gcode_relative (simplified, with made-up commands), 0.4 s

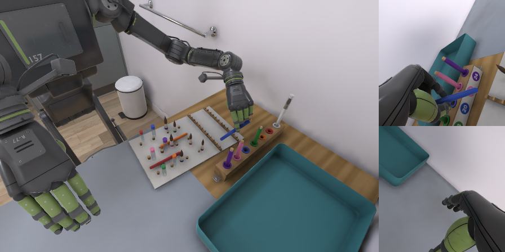R 524 -130 245, 0 0 -100, 100 0 0, 96, tips 15 -12 123, 21 106 124, 4 106 125, -13 107 122, -28 104 102. L 579 330 110, 44 -10 -89, -60 71 -38, 1, tips 15 -35 124, 16 -59 125, 7 -45 63, -10 -42 56, -22 -41 51. Base. Camera 769 -98 570, -48 49 -73, 70 71 2

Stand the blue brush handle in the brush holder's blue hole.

T2 G91 G1 X10.0 Y-2.8 Z14.0 A10.9 B-9.6 C-8.9 S0.0
